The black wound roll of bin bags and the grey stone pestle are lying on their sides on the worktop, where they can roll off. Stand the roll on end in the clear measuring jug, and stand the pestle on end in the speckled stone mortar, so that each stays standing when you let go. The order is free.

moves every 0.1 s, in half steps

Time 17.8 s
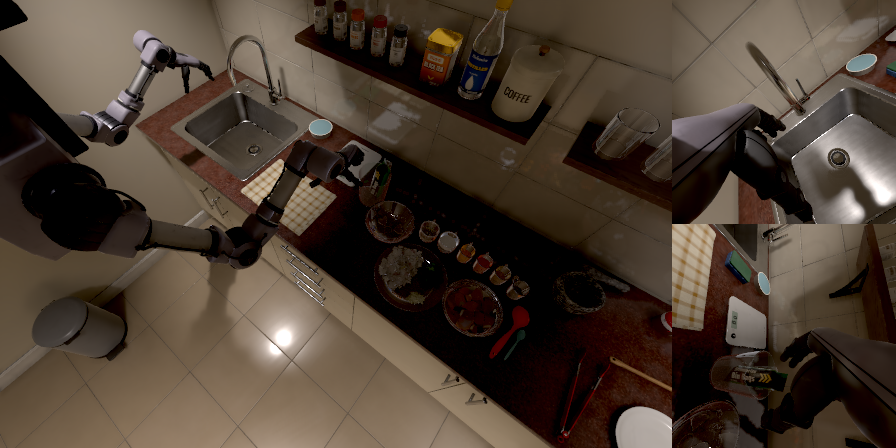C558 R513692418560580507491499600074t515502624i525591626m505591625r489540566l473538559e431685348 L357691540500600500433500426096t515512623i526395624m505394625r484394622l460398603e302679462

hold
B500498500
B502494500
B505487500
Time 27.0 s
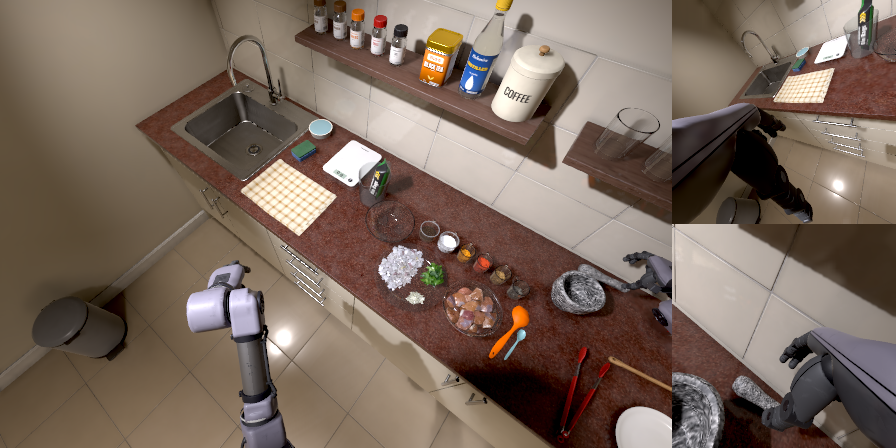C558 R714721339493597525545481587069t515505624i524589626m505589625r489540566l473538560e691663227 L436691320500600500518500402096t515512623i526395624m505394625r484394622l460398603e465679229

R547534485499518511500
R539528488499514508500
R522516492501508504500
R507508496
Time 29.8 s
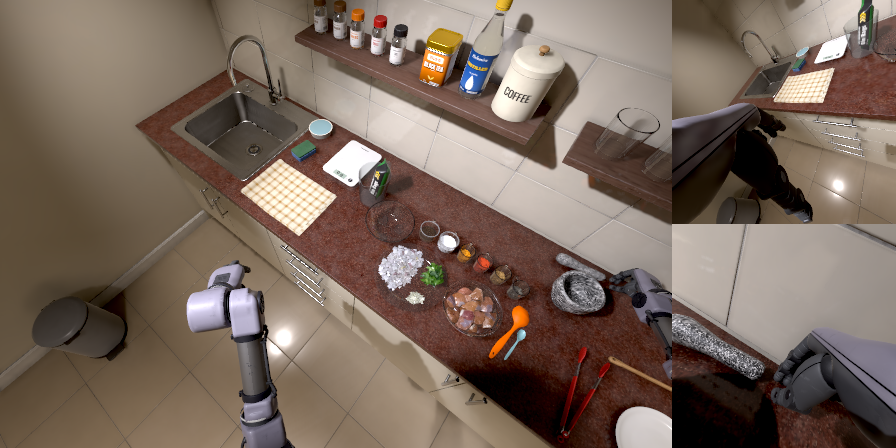C558 R724748342491596526553482583008t515532624i521554626m505556625r489540566l473538560e673674248 L436691320500600500518500402096t515512623i526395624m505394625r484394622l460398603e465679229

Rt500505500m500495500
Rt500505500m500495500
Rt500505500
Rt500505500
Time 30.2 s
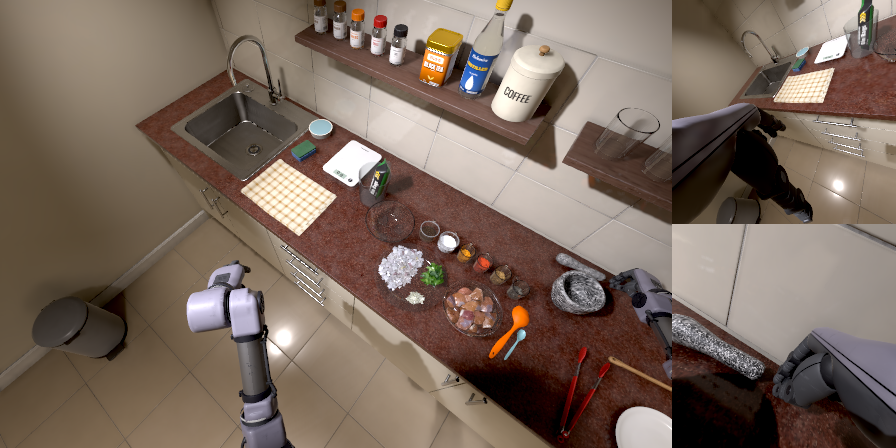C558 R724748342491596526553482583000t515538625i521550625m505551626r489540566l473538560e673674248 L436691320500600500518500402096t515512623i526395624m505394625r484394622l460398603e465679229

Rt500501500i500505500m500504500
R499494498t500496500i501508500m500508500
R497486497501500502500t500492500i501511500m500511500
R495478497t500490500i501511501m500511500
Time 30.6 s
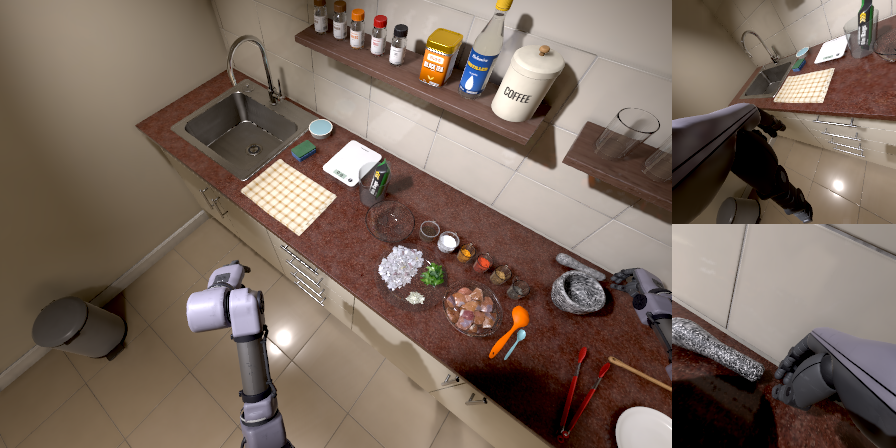C558 R724746342491596527553482583011t515534625i522560625m505560625r489540566l473538560e674675246 L436691320500600500518500402096t515512623i526395624m505394625r484394622l460398603e465679229

R490474498503498503500t500489500i501511500m500511500
R484472503503498503500t500489500i501511500m500511500
R481470505504500505500t500489500i501511500m500511500
R475474510t500489500i501511500m500511500
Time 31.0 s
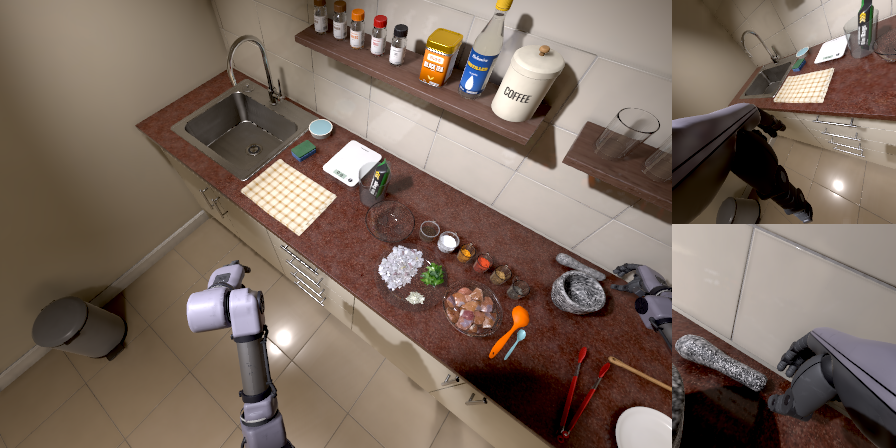C558 R721741343489595529553481583039t515520625i523574625m505574625r489540566l473538560e678674240 L436691320500600500518500402096t515512623i526395624m505394625r484394622l460398603e465679229

R470480514501498504500t500489500i501511500m500511500
R466484518501498504500t500492500
R467488520502500506500
R465494521
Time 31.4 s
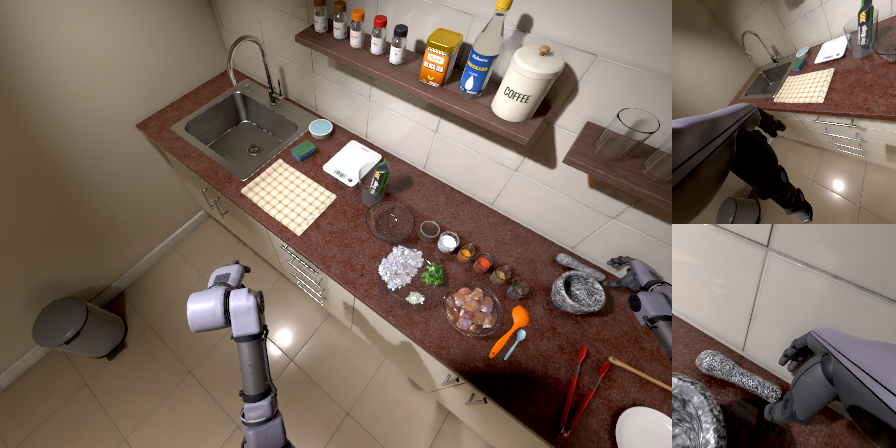C558 R714737346486594530554482583057t515511625i524583625m505583625r489540566l473538560e677675239 L436691320500600500518500402096t515512623i526395624m505394625r484394622l460398603e465679229

R467498522503500503500
R473500520
R483500514501498502500
R492500506
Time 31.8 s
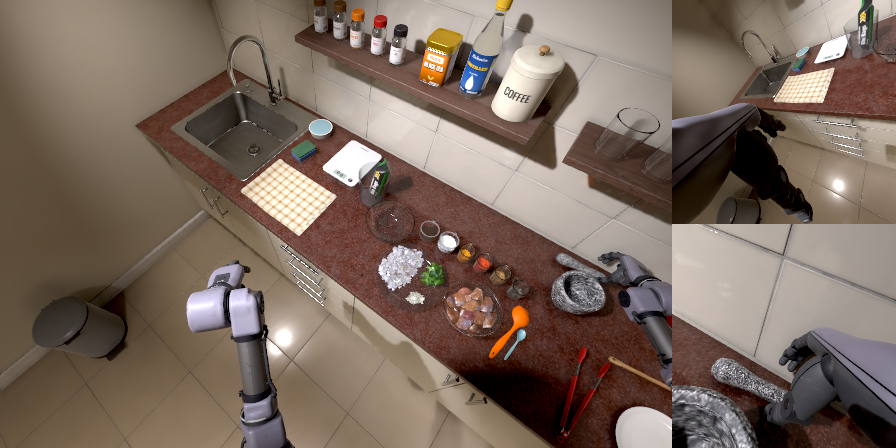C558 R709737350484594530553482583058t515511625i524583625m505583625r489540566l473538560e674677241 L436691320500600500518500402096t515512623i526395624m505394625r484394622l460398603e465679229

hold
hold
hold
R501518504500502500500t500505500i500497500m500496500
R502534509t500507500i500495500m500495500
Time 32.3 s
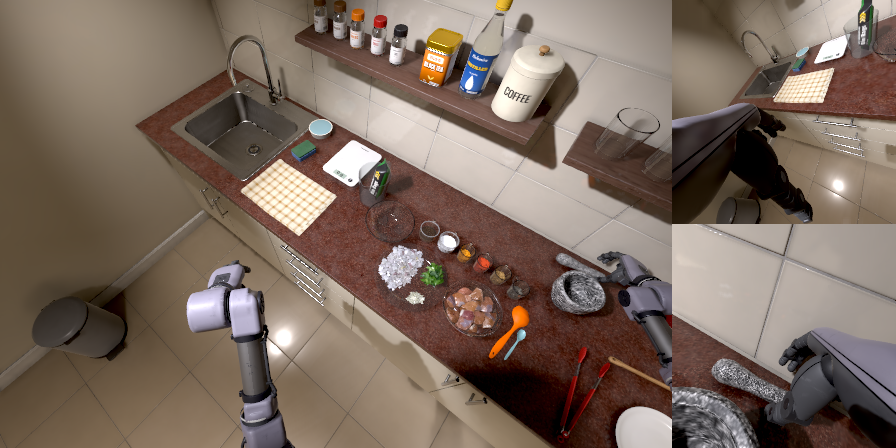C558 R709738350484594530553482583057t515511625i524583625m505583625r489540566l473538560e673677242 L436691320500600500518500402096t515512623i526395624m505394625r484394622l460398603e465679229

R499542511m500495500
R502538509t500505500i500495500m500495500
R504532507t500504500i500495500m500495500
R504528507t500504500i500495500m500495500
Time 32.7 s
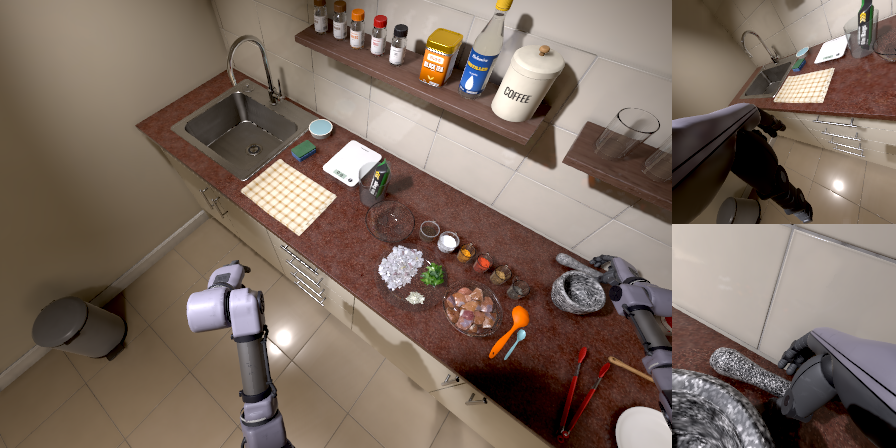C558 R709746352484594530554482583042t515519625i523576625m505575625r489540566l473538560e668678250 L436691320500600500518500402096t515512623i526395624m505394625r484394622l460398603e465679229

R499516506t500505500i500495500m500495500
Rt500505500i500495500m500495500
Rt500505500i500495500m500495500
R502502499t500506500i500495500m500495500
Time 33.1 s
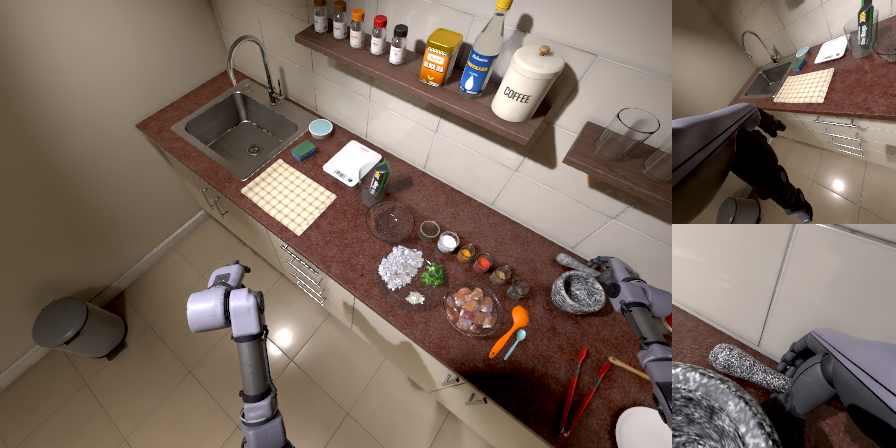C558 R709748353484594530554482582030t515524625i523570625m505569625r489540566l473538560e666677252 L436691320500600500518500402096t515512623i526395624m505394625r484394622l460398603e465679229

Rt500506500i500495500m500495500
Rt500501500i500495500m500495500
Ri499495500m500499500
Rt501515495i500494498m500494497r500500499l500500499
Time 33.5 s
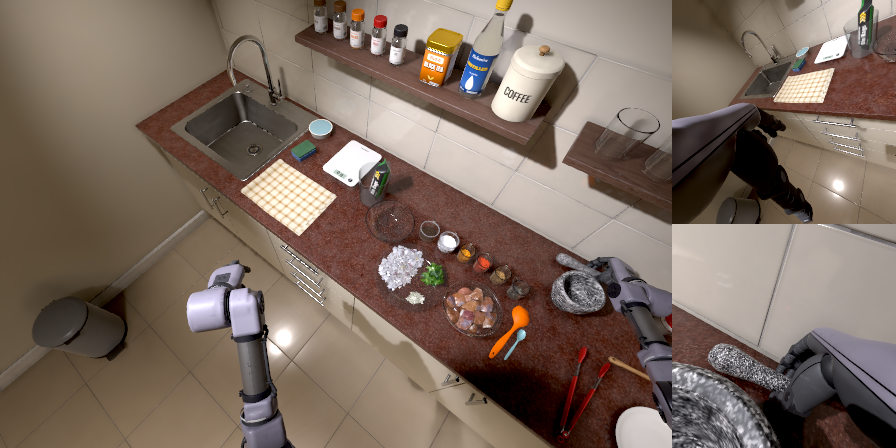C558 R709748353484594530554482582024t516526625i522565626m505565626r489540566l473538560e666677253 L436691320500600500518500402096t515512623i526395624m505394625r484394622l460398603e465679229

Rt502529490i499489496m500489495r500500497l500500497
Rt503534487i499486495m500486494
Rt502526491i499488496m500488495r500500497l500500497
Rr500500497l500500498
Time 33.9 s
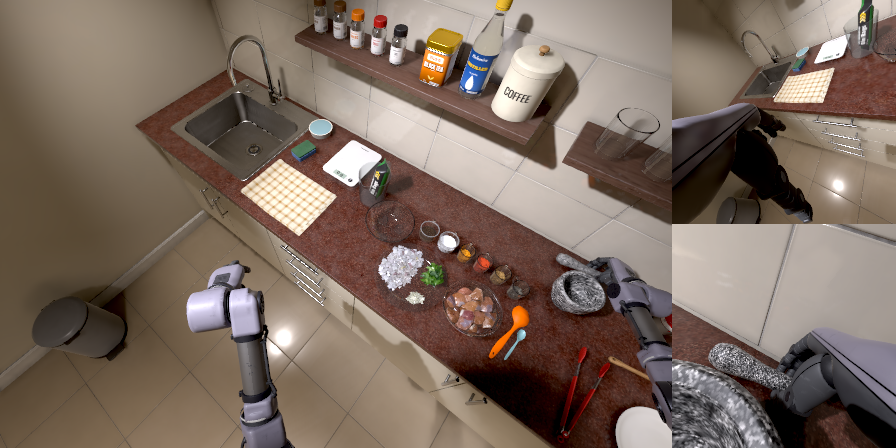C558 R709749353484594530554482582021t515529624i522565625m505565625r489540563l473538556e666677253 L436691320500600500518500402096t515512623i526395624m505394625r484394622l460398603e465679229

Rt503525491r500500497l500500498
Rr500500497l500500498
hold
Rr500501497l500501498
R498498501499500498500
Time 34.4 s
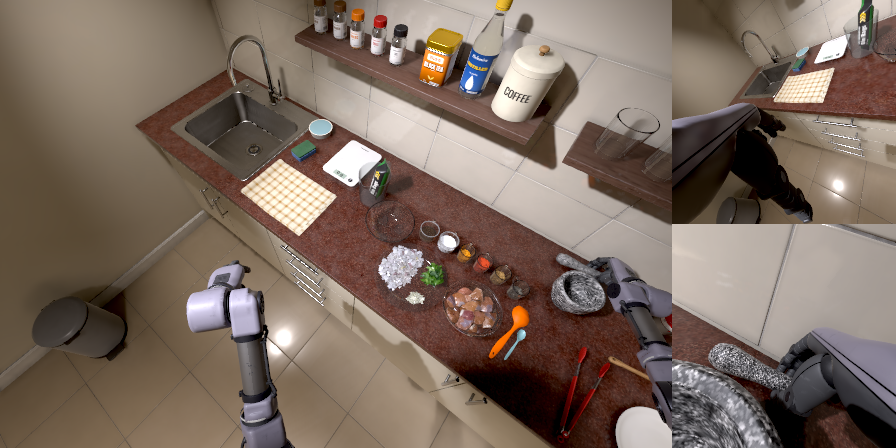C558 R709749353484594530554482582021t515529624i522565625m505565625r488541559l473538554e666677253 L436691320500600500518500402096t515512623i526395624m505394625r484394622l460398603e465679229

R500492503496500493500
R498486504493498485500r500501498l500501498
R497480505488494479500
R495476507486494473500
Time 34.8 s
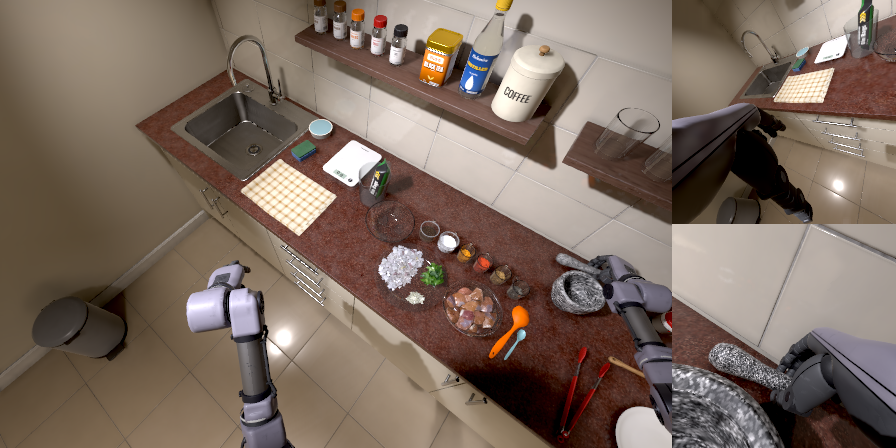C558 R709747353491596527551482584021t515529624i522565625m505565625r488542556l472539552e665678252 L436691320500600500518500402096t515512623i526395624m505394625r484394622l460398603e465679229

R494472508484494471500
R491472508483492470500t504529488i499486495m500487494r500501500l500501500
R490470510482492468500t504532486i499484494m500485493
R489470512483492467500t505535484i499482493m500483492
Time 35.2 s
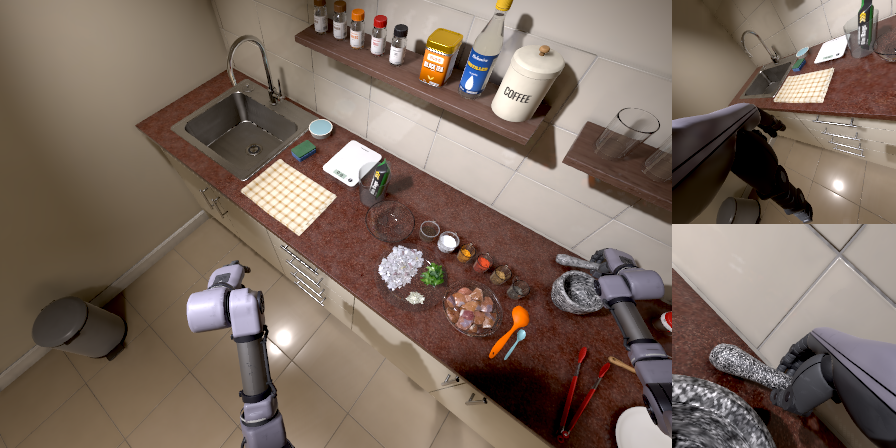C558 R708741354513598513542482589020t515530624i522565625m505564625r488543556l472540551e663680253 L436691320500600500518500402096t515512623i526395624m505394625r484394622l460398603e465679229

R486472511485492469500
R485474513485490469500
R483476514485488466500t504534485
R482480512486488467500
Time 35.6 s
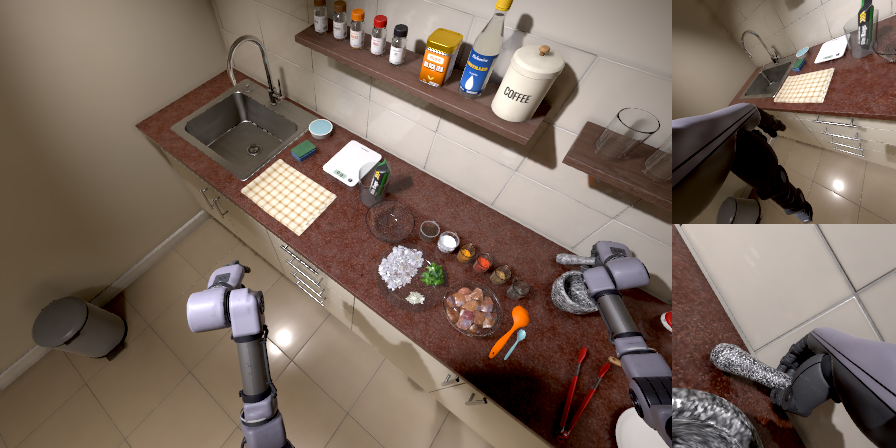C558 R706735357536593504532484593020t516530624i522565625m505564625r488543556l472540551e658681255 L436691320500600500518500402096t515512623i526395624m505394625r484394622l460398603e465679229

R479480512489488468500
R479482512489488468500
R478484511488488466500
R478484511488486466500
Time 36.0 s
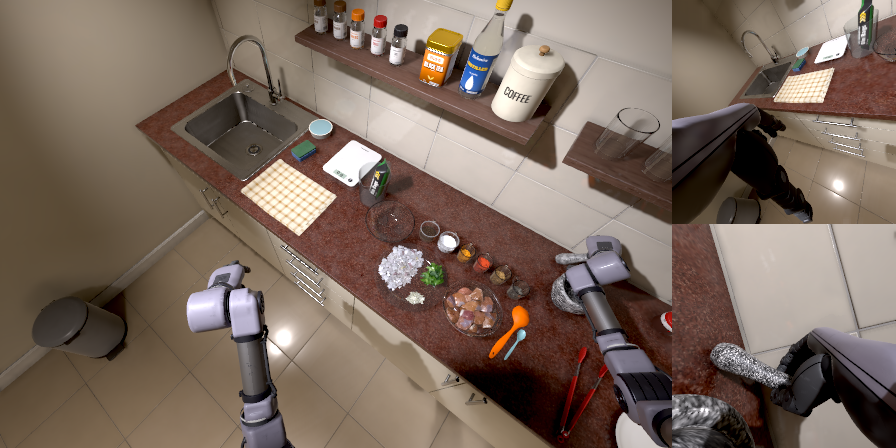C558 R703731359557582500520486597020t516530624i522565625m505564625r488543556l472540551e652683257 L436691320500600500518500402096t515512623i526395624m505394625r484394622l460398603e465679229

R475478510489486468500
R475470508489486468500
R474456503492486468500
R473444496495484468500
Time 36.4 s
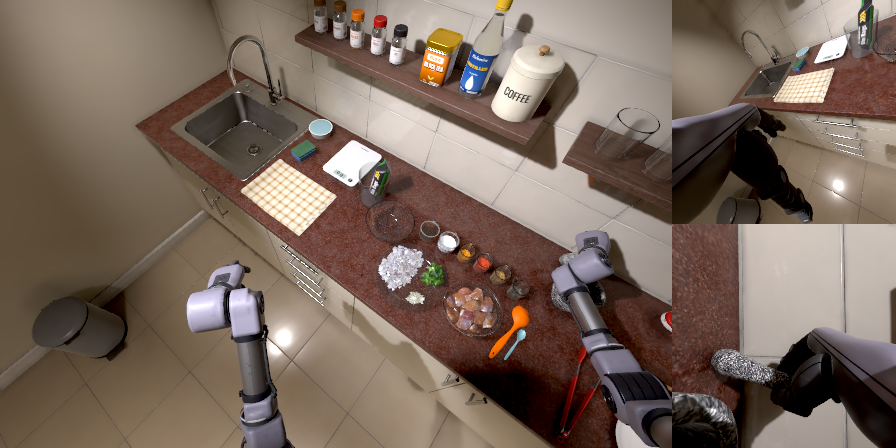C558 R699726360572569500509491599019t515530624i522565625m505564624r488543556l472540551e648685257 L436691320500600500518500402096t515512623i526395624m505394625r484394622l460398603e465679229

R472432492497482468500
R473428489497482468500
R470430483497480468500
R470434473499478470500
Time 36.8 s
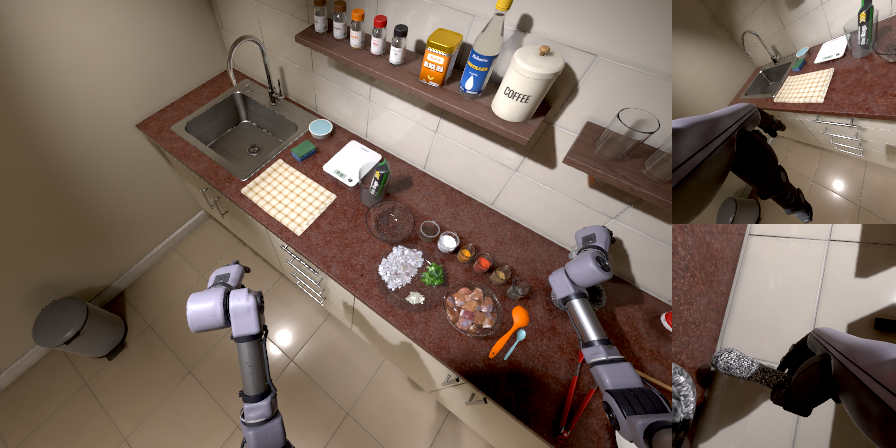C558 R692709358587548511492493599019t515530624i522565625m505564625r488543556l472540551e649689249 L436691320500600500518500402096t515512623i526395624m505394625r484394622l460398603e465679229

R472444453500476474500
R475456438499474480500
R476470427499472483500
R476482421500472484500
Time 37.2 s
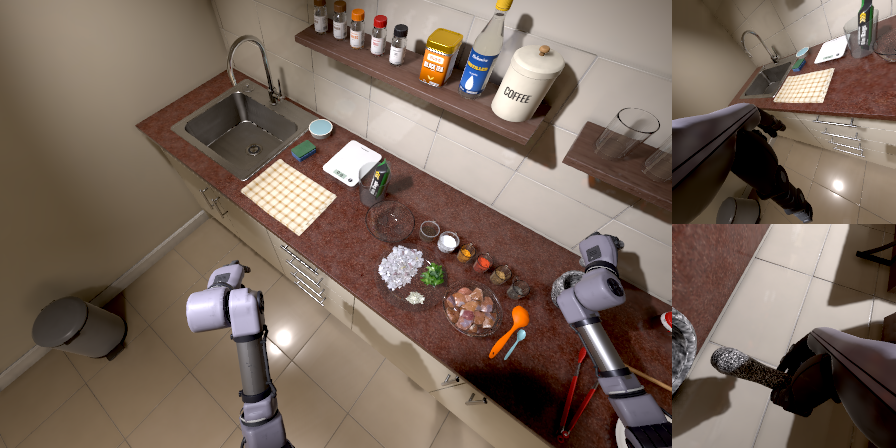C558 R687699347590534527473496596019t515530624i522565625m505564625r488543556l472540551e656691232 L436691320500600500518500402096t515512623i526395624m505394625r484394622l460398603e465679229

R477494425500478487500
R478502433501482489500
R481508446501486492500
R486510455501488492500
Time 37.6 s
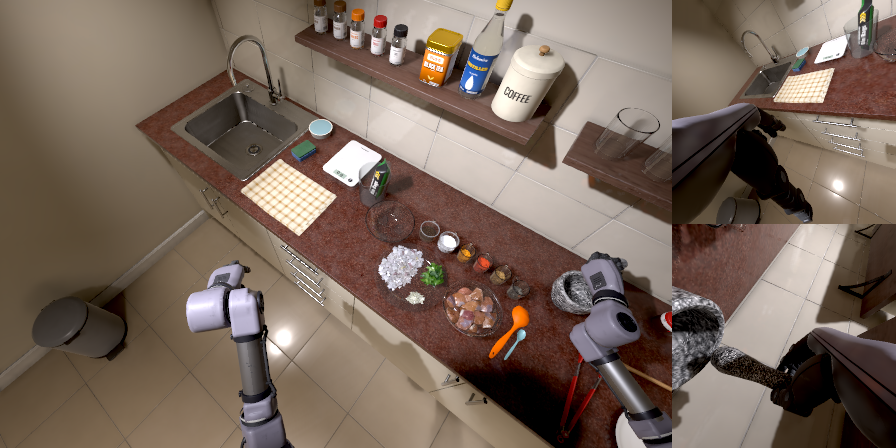C558 R682699333588526540459499591019t515530624i522565625m505564625r488543556l472540551e666689214 L436691320500600500518500402096t515512623i526395624m505394625r484394622l460398603e465679229

R494506474
hold
R500498500500500500500
hold
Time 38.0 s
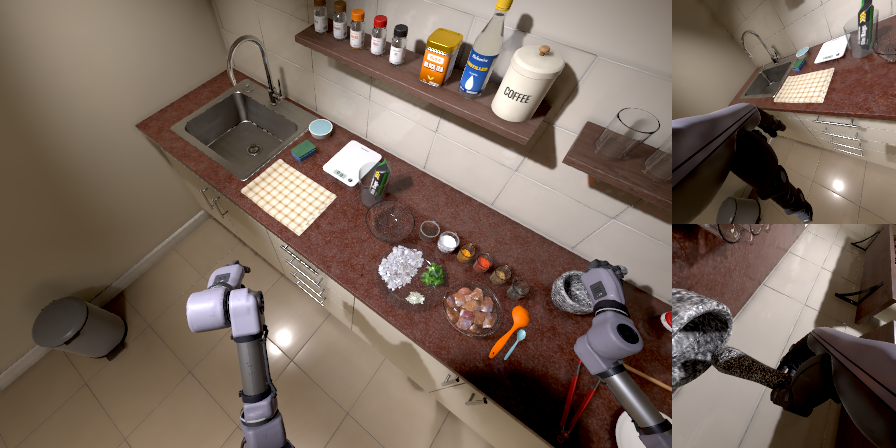C558 R681700330587524542456500590019t515530624i522565625m505564625r488543556l472540551e668687210 L436691320500600500518500402096t515512623i526395624m505394625r484394622l460398603e465679229

R500504500498500501500
R504524502495500507500
R505546503492500512500
R504558502492498512500
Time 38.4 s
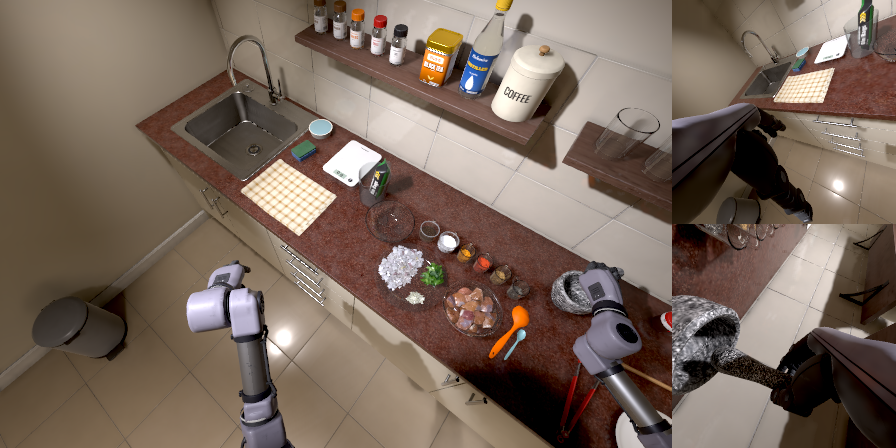C558 R681705330586529542456501590019t515530624i522565625m505564625r488543556l472540551e667688210 L436691320500600500518500402096t515512623i526395624m505394625r484394622l460398603e465679229

R503560503493498511500
R501554502
R501542502498500504500
R501524502
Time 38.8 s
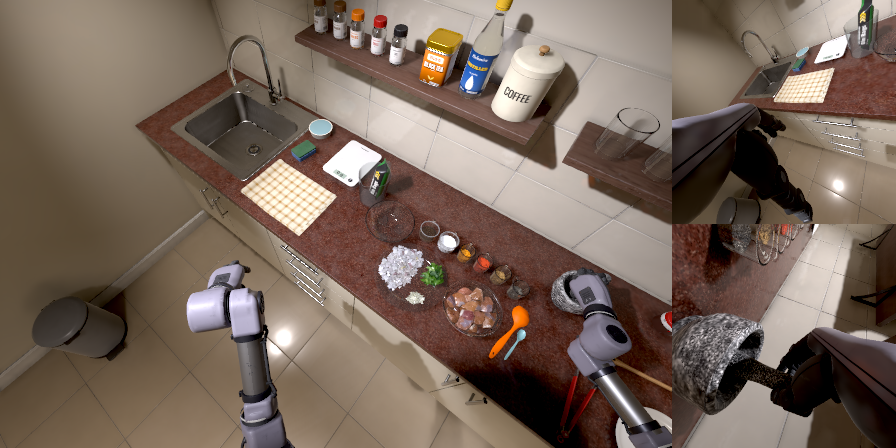C558 R681716330584535541456501590019t515530624i522565625m505564625r488543556l472540551e664690211 L436691320500600500518500402096t515512623i526395624m505394625r484394622l460398603e465679229

hold
R500500500
hold
hold
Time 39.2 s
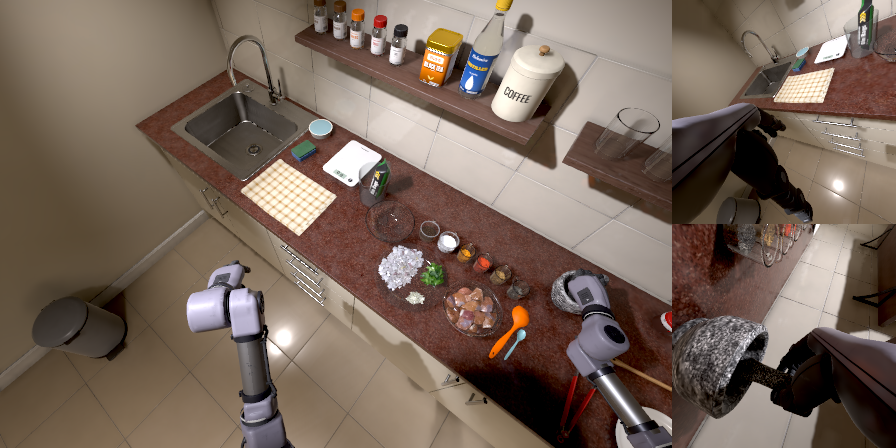C558 R682718330584535541456501590019t515530624i522565625m505564625r488543556l472540551e663690211 L436691320500600500518500402096t515512623i526395624m505394625r484394622l460398603e465679229

R500502500
R500508500
R500512500
R500510500
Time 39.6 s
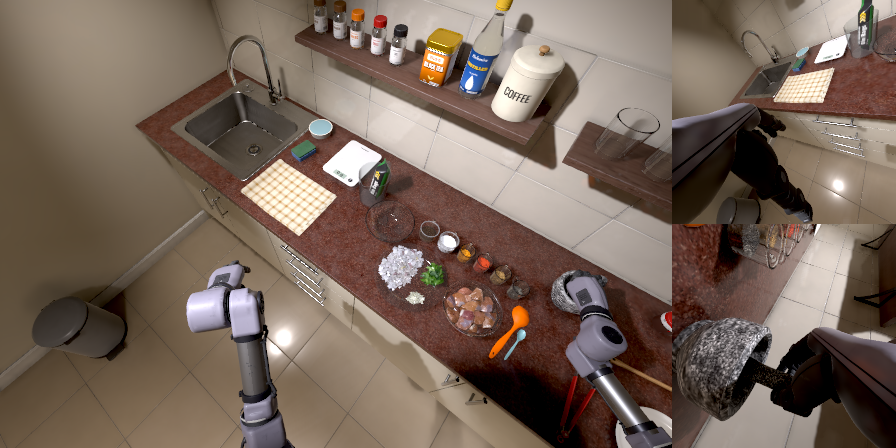C558 R681719330584536541456501590019t515530624i522565625m505564625r488543556l472540551e663690211 L436691320500600500518500402096t515512623i526395624m505394625r484394622l460398603e465679229

R501510502
R501510502
R500510500
R500498500
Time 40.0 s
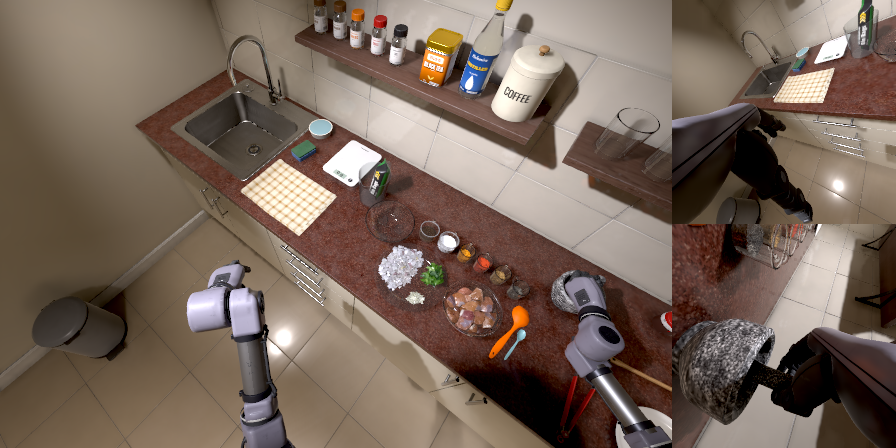C558 R682721331584535541455501590019t514530624i522565625m505564625r488543556l472540551e662690211 L436691320500600500518500402096t515512623i526395624m505394625r484394622l460398603e465679229

hold
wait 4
R500500500t503523492i499488496m500490496
Rt501506498i500497499m500497499
Rt500499500i500501500m500501500
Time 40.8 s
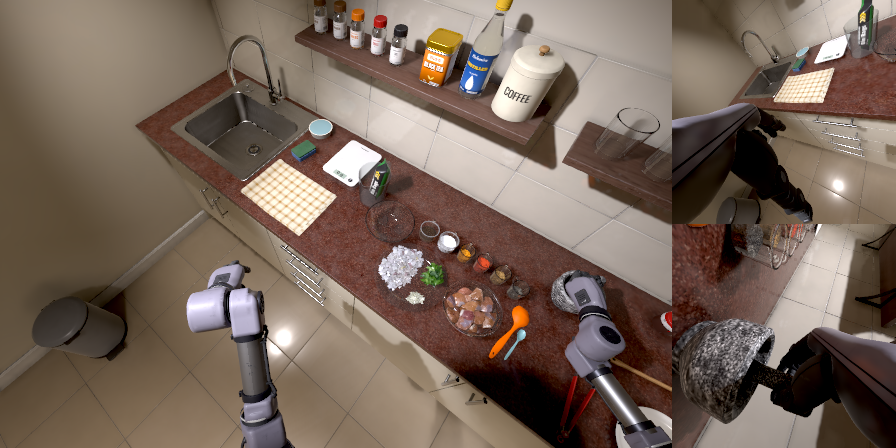C558 R682720331584535541455501590021t515529624i522566625m505564625r488543556l472540551e662690211 L436691320500600500518500402096t515512623i526395624m505394625r484394622l460398603e465679229

hold
Ri500501500m500501500
Rt500500499
Rt500497500i500503500m500503500
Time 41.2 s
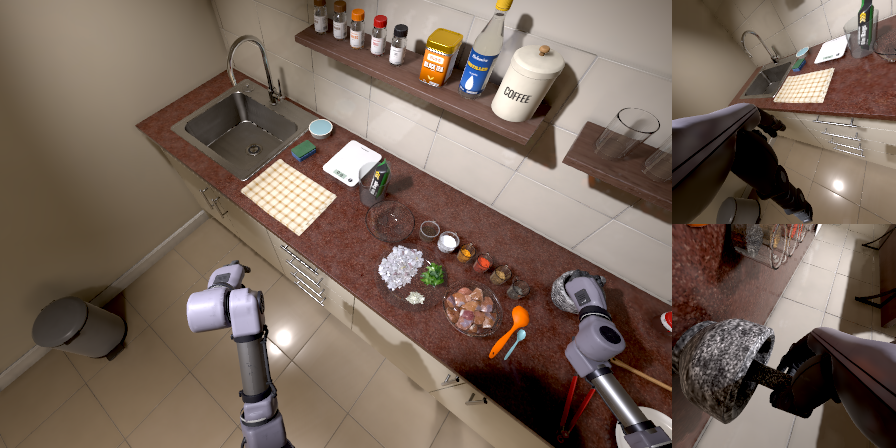C558 R682720331584535541455501590024t515527624i522567625m505566625r488543556l472540551e662690211 L436691320500600500518500402096t515512623i526395624m505394625r484394622l460398603e465679229

Rt500492500i501507500m500508500r500498504l500499503
Rt500489500i501511500m500510500r500499505l500499504
Rt500489500i501512500m500511500r500499505l500499504
Rt500490500i501511500m500511500r500499505l500499504
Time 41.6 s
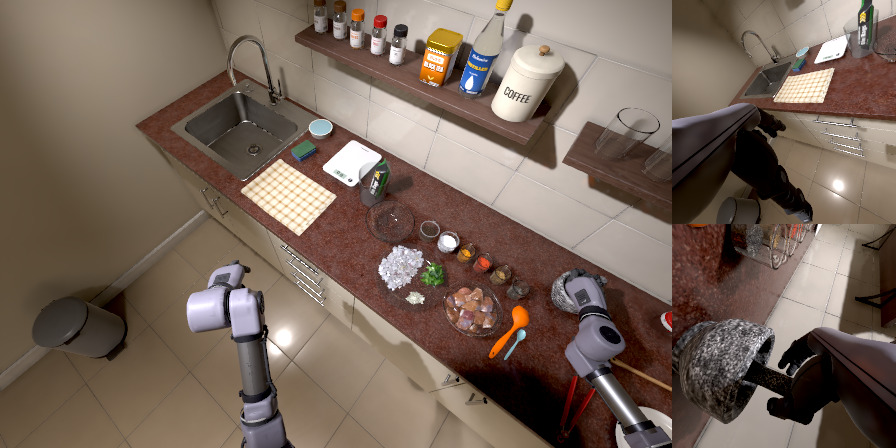C558 R682720331584535541455501590046t515517624i523578625m505576625r488542560l473539555e662690211 L436691320500600500518500402096t515512623i526395624m505394625r484394622l460398603e465679229

Rt500492500i501508500m500508500r500499505l500499504
Ri500503500r500499504l500499503
Rt500498500l500499502
hold
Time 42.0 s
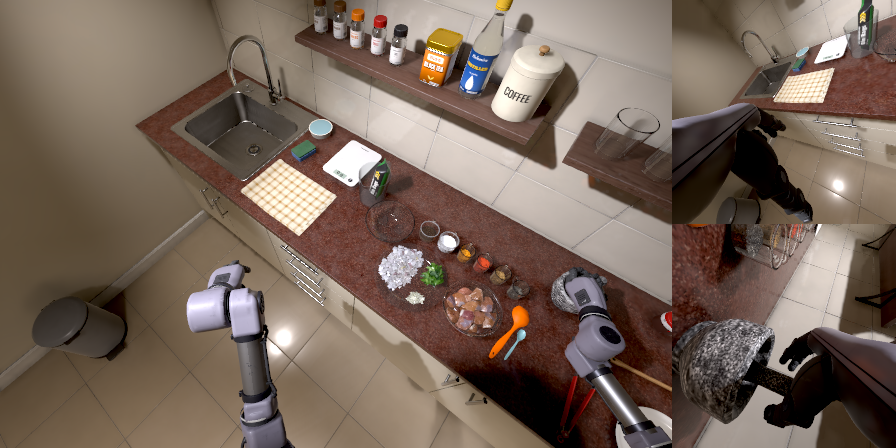C558 R682720331584535541456501590060t515509624i524585625m505584625r489540566l473538559e662690211 L436691320500600500518500402096t515512623i526395624m505394625r484394622l460398603e465679229

hold
hold
hold
hold
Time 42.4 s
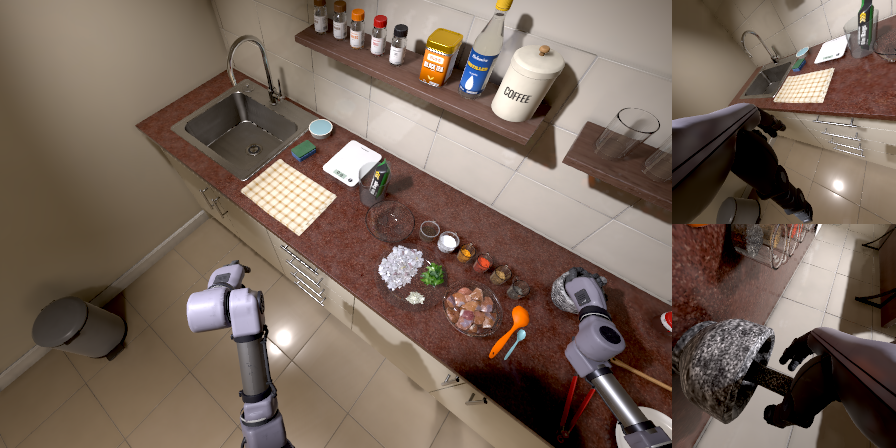C558 R682720331584535541456501590060t515509624i524585625m505584625r489540566l473537559e662690211 L436691320500600500518500402096t515512623i526395624m505394625r484394622l460398603e465679229

hold
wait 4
R496496498
R486484493
R474468488
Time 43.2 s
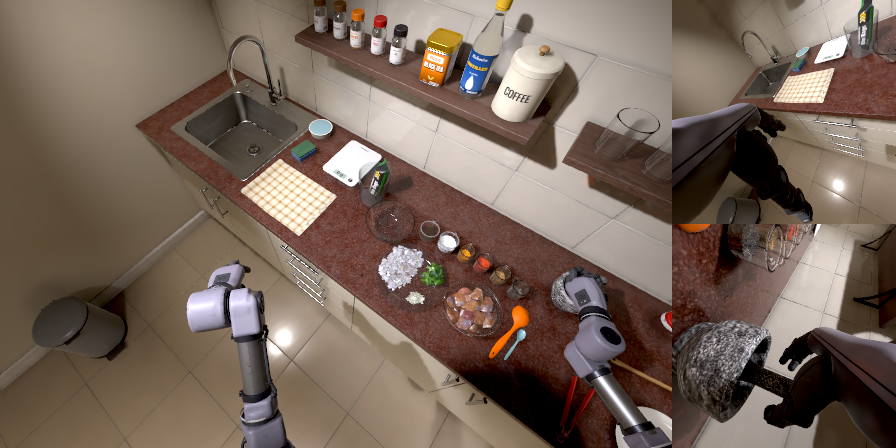C558 R680718330584535541456501590060t515509624i524585625m505584625r489540566l473537559e662691210 L436691320500600500518500402096t515512623i526395624m505394625r484394622l460398603e465679229

R463456481
R454448476
R446440466
R442440457
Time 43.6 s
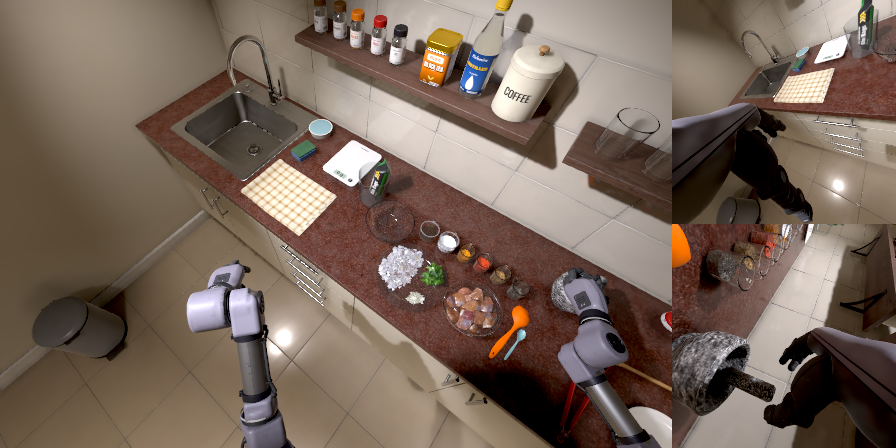C558 R670707324584536541455501589060t515509624i524585625m505584625r489540566l473537559e658692206 L436691320500600500518500402096t515512623i526395624m505394625r484394622l460398603e465679229

R439444444
R441454437
R446464438500500500500
R453470443
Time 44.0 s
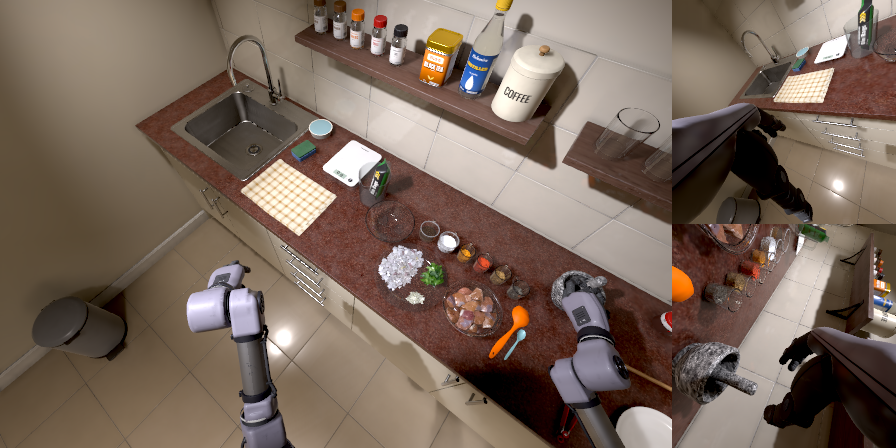C558 R658698311584536542455501589060t515509624i524585625m505584625r489540566l473537559e645696195 L436691320500600500518500402096t515512623i526395624m505394625r484394622l460398603e465679229

R459474451
R469478463
R483488480
hold
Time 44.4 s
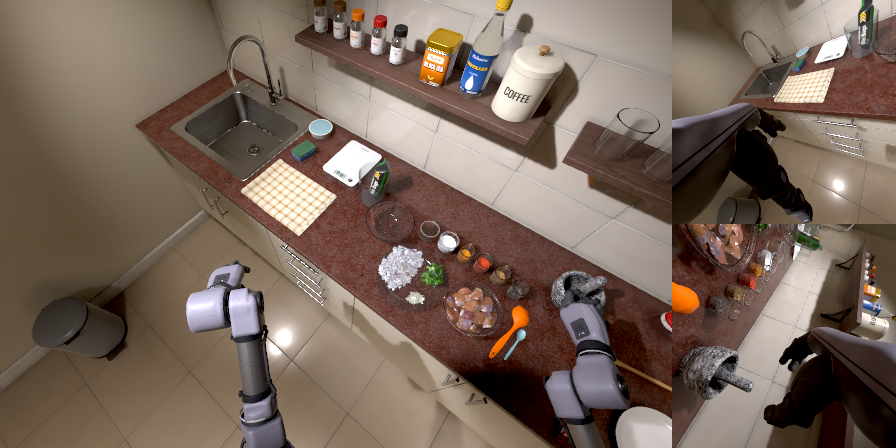C558 R652694305584536541455501589060t515509624i524585625m505584625r489540566l473537559e632696188 L436691320500600500518500402096t515512623i526395624m505394625r484394622l460398603e465679229

hold
hold
hold
hold
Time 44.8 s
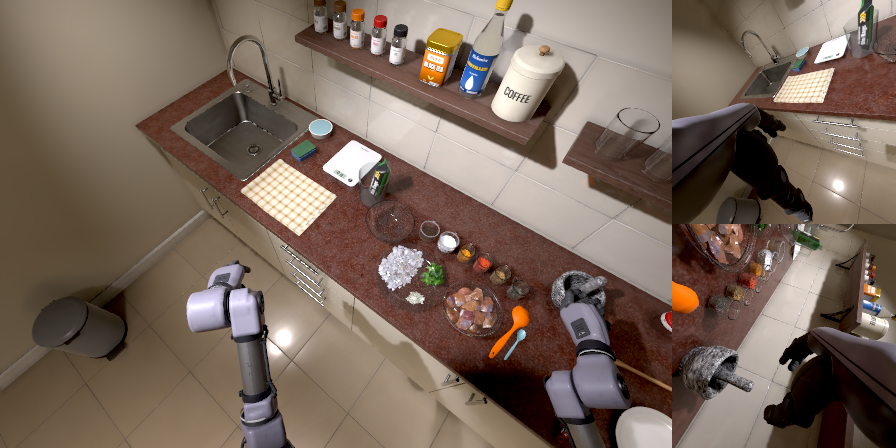C558 R653694305584536541455501589060t515509624i524585625m505584625r489540566l473537559e632696188 L436691320500600500518500402096t515512623i526395624m505394625r484394622l460398603e465679229

R500500500
hold
hold
hold
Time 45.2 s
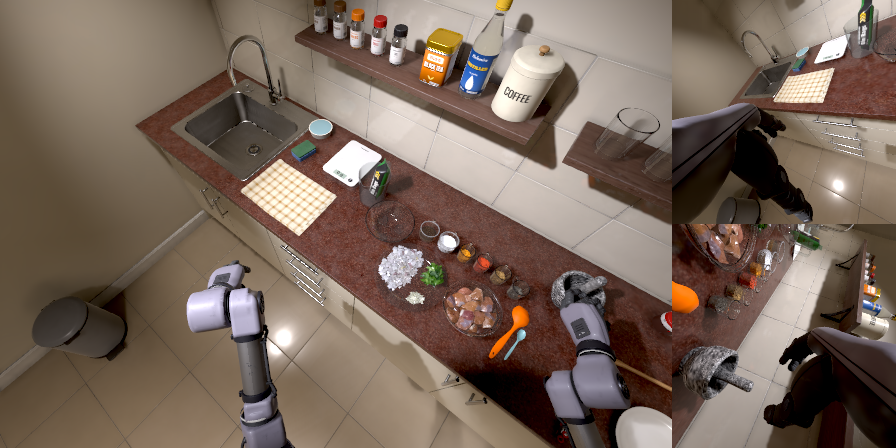C558 R653694305584536541455501589060t515509624i524585625m505584625r489540566l473537559e632696188 L436691320500600500518500402096t515512623i526395624m505394625r484394622l460398603e465679229

done
